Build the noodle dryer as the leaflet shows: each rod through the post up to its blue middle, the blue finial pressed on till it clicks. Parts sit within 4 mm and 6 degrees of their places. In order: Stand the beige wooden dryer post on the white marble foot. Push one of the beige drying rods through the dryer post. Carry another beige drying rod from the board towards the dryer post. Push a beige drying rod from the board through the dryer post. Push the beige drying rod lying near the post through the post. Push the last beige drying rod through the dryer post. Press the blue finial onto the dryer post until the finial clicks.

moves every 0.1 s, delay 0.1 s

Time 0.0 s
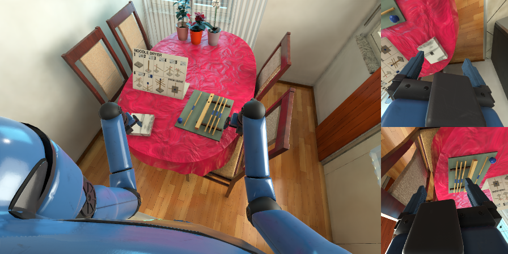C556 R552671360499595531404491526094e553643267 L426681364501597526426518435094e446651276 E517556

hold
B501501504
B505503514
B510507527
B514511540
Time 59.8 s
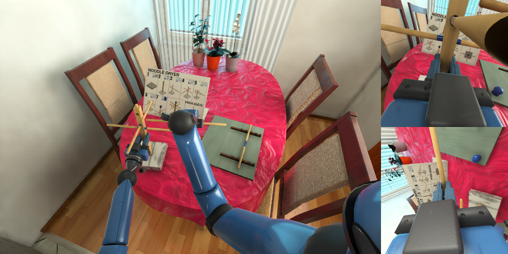C545 R504628382522568570492573432008e522644292 L445654390512497599599500488023e442653252 E486545

hold
hold
R496497500
R491495500499499499500
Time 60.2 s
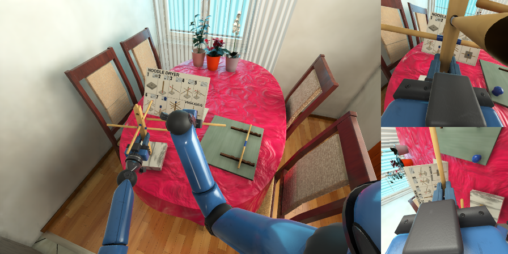C545 R503627382522567570492573432008e521643292 L445654390512497599599500488023e442653252 E486545

R488497500
R488499500500500500500
R488499500
R488499501
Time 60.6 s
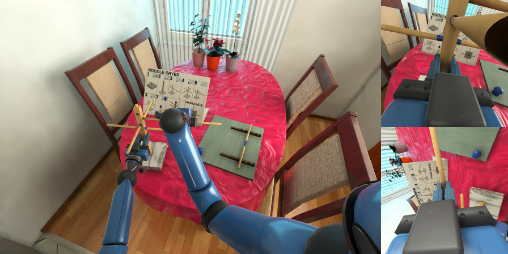C545 R498627382523568570492573432008e518641294 L445654390512497599599500488023e442653252 E486545

R484499501
R478499502
R469499503
R462499504
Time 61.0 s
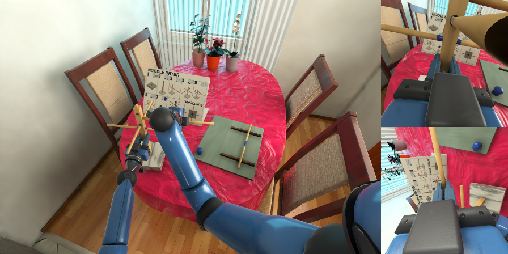C545 R488627384523568570492573432008e513638295 L445654390512497599599500488023e442653252 E486545

R460499504
R460499504
R460499504
R460499503
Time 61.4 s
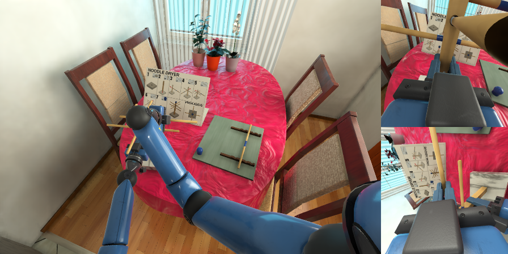C545 R470627386523568570493573432008e503631297 L445654390512497599599500488023e442653252 E486545

R466499503
R472499503
R478499502
R485499501
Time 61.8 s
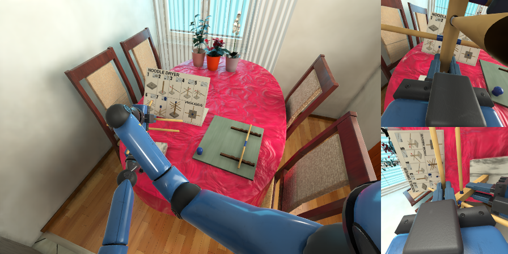C545 R457627387523568570493573432008e496624299 L445654390512497599599500488023e442653252 E486545

R492499500
hold
hold
hold
hold
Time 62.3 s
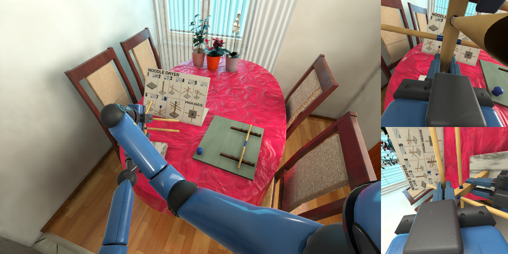C545 R454627388523568570493573432008e495623299 L445654390512497599599500488023e442653252 E486545

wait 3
R501499499500500500516 L500501499
R500497497 L500500499
R498490490
R498482482500499499513
R510477479500494495500
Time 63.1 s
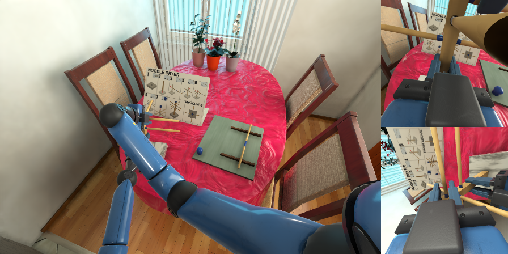C545 R454624385523568570493573432028e494623298 L445653390512498599599500488023e442653252 E486545

R526475481499488490500
R544482488498486486500
R557492496497485485500
R563503503496486486500
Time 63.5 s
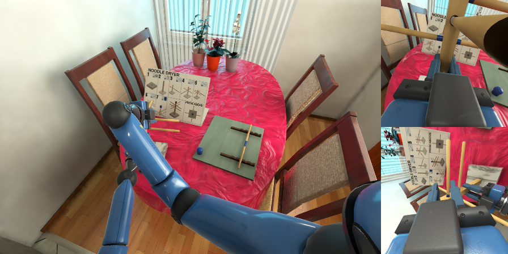C545 R468615378520566573517571431028e502631296 L445653390512497599599500488023e442653252 E486545

R564512507495488487500
R561519509494489488500
R558524510493490489500
R556529510492490489500
